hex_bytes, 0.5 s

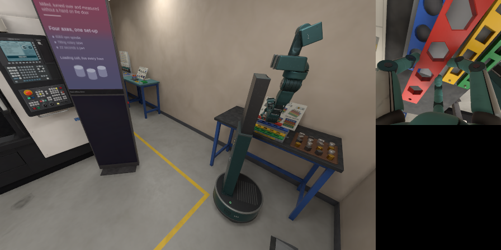R 914 675 1358, 0 100 0, -75 0 -66, 54, tips 0 -50 152, 24 14 149, -24 14 150. Base. Camera 775, 2 50 87, 100 -4 0

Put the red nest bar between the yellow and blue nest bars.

800800800800800800BC9800800800800800800800800800C99834926
